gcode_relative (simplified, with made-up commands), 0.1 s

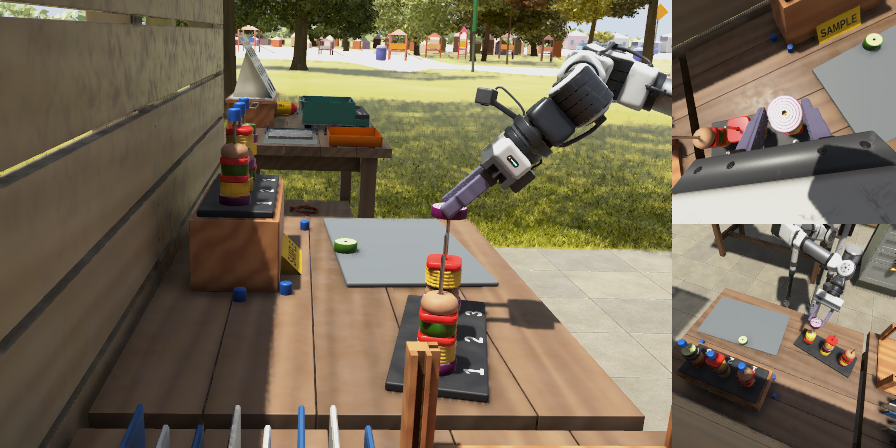R 861 -76 176, 60 -36 -71, -51 -86 1, 47. Base. Camera 1359 780 403, -34 -90 -26, -94 34 3

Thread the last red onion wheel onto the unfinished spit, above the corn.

G91 G1 X-0.1 Y0.0 Z-10.2 A0.0 B0.0 C0.0 S42.7
